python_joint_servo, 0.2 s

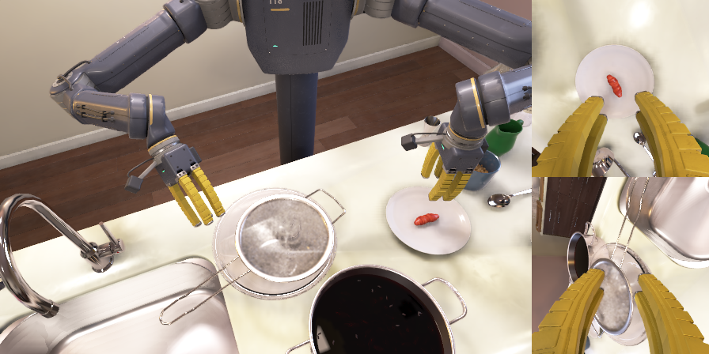R joints 66 54 -60 117 -135 70 -98, 648 -205 1100, 59 46 -66, -38 -56 -73, 46. L joints 77 51 -70 111 -139 127 -79, 540 295 1047, -1 0 -100, -100 3 1, 43. Camera 997 -37 1665, -63 -7 -78, -2 100 -8
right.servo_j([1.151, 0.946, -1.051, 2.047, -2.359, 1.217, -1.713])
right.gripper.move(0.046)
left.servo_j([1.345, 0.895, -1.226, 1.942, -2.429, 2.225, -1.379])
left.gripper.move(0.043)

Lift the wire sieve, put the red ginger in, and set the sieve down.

right.servo_j([1.001, 0.926, -0.976, 1.928, -2.347, 0.987, -1.657])
right.gripper.move(0.045)
left.servo_j([1.259, 0.896, -1.196, 1.904, -2.473, 2.175, -1.222])
left.gripper.move(0.042)
